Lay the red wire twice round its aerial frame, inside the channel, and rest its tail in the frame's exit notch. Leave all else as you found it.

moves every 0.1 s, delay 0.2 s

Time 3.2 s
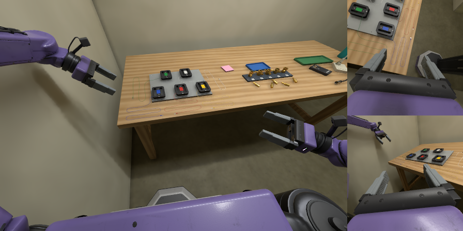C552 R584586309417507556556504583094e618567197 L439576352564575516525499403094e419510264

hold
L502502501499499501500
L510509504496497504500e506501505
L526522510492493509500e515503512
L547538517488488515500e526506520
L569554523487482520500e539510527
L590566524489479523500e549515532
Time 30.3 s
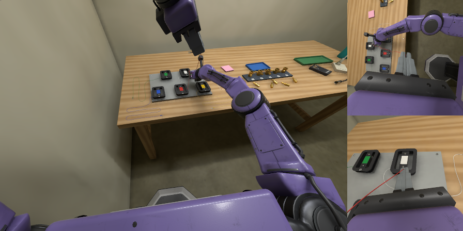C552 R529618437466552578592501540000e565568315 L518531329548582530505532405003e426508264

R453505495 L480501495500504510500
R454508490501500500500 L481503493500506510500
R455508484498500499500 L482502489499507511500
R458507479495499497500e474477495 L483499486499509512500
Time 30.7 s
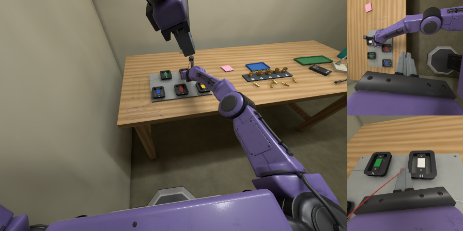C552 R515618437466551579592501539000e555571314 L512531327540587530499533406003e425508263

R462505473490498495500e473471493 L484496481499509514500
R467504468485496493500e472471491 L486494477499510514500
R473503464481494491500 L488494474499510513500
R478503461479492489500 L491493473499510511500
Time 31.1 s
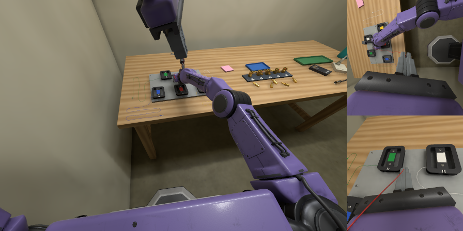C552 R502620431467556576591500540000e547566313 L506531323532591526487531406003e424507261

R485503460478491489500 L493493474499510508500
R490503461479491489500 L496492475499509505500
R495503465481492490500 L498493478499507503500e496499495
R499503470484493490500 L499494481499506502500
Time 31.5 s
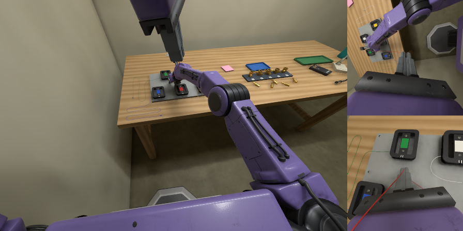C552 R496621420468573560588500547000e541558311 L504529315524594523473529408003e425505258

R502503474487494492500 L501495484499505501500
R504501478490495494500e493488494 L502496486499504501500
R506500481 L503495487499504501500
R508497483 L503494488499504501500
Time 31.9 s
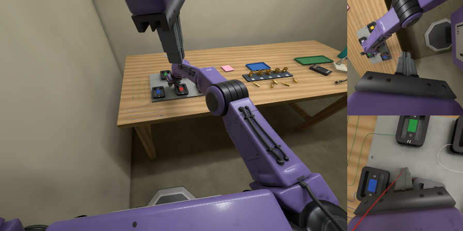C552 R496621411472584546585499553000e538555309 L503527309523595520467527410003e424505256

R509494487 L504492489499504501500
R509492490 L504492491
L503494494499503500500
R503496496
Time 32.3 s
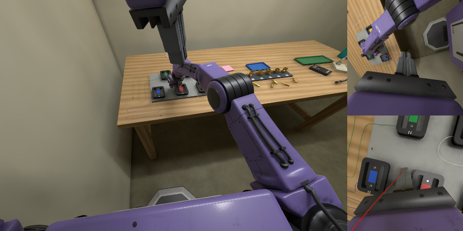C552 R498621406473587542584500554000e538549307 L504525306523596518463526411003e425504256

L500498498500501500500
hold
hold
hold
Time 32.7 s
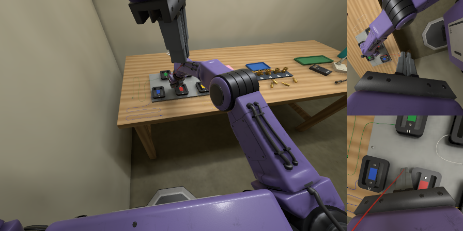C552 R499620405473587542584500555000e538545306 L505524305523596517461525411003e425504255

hold
R500499499
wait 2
R500499499500500500512
hold
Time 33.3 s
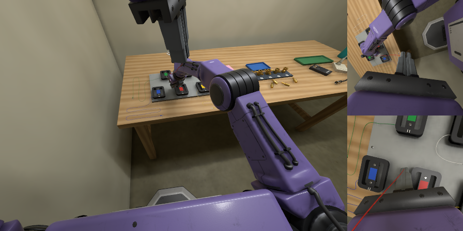C552 R499619405473587542584500555000e538545306 L505524304523596518461526411003e426504255

hold
L500500500
R500498499500500500504
R500485498
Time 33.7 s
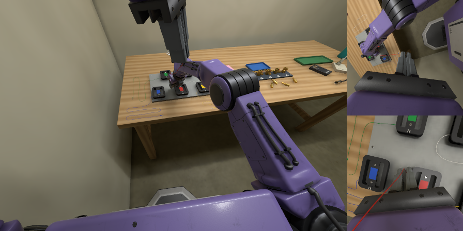C552 R499619405473587542584500555012e538545306 L505524305523596518461526411003e426504255

R500470495500499500500
R500458491501494500500 L500499499
R501455486503488501500 L500499498499500499500
R502457483505481501500 L500499498
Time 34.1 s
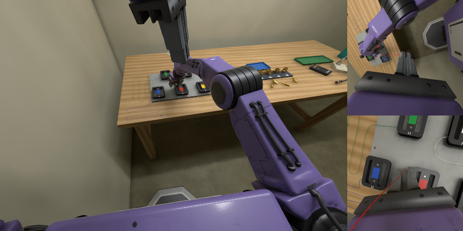C552 R499615404473587542584500555016e538543305 L505524305523596518461526411003e426504255

R502461482506477501500 L500499498
R503463481507475501500 L500499498
R503464479507474501500 L500499498499501500500
R504464477507473501500 L500498498
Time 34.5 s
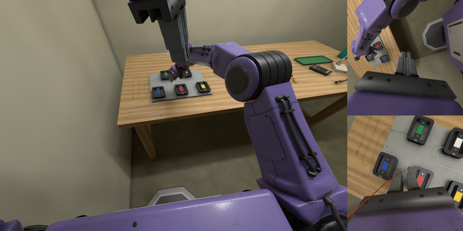C552 R500602400465584540573497569016e543532302 L505524304524596517462525411003e425504255

R504464475507473501500 L500498497
R505465474507473501500 L500498497499501500500
R506465473507473501500 L500499497
R507465471507473501500 L500499497499501499500
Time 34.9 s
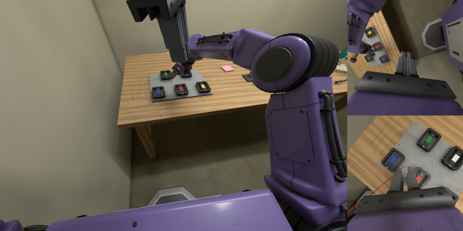C552 R501591393454581536552492585016e553524298 L505523304524596516461525411003e425504255

R507466471507473501500 L500499497498501499500
R508467470507473501500 L500498497
R508468470507473501500 L500498497498501499500
R508469470507473501500 L500498497
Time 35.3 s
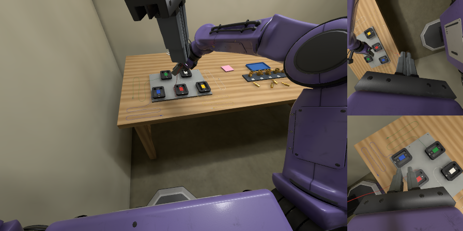C552 R503581385445578528527485595016e564519294 L505523303525596514460524411003e425504255

R508471469507473501500 L500498496498501499500
R507473469507473501500 L500498495
R507475470507473501500 L500497495498501499500
R507477471507473501500 L500497495498501499500
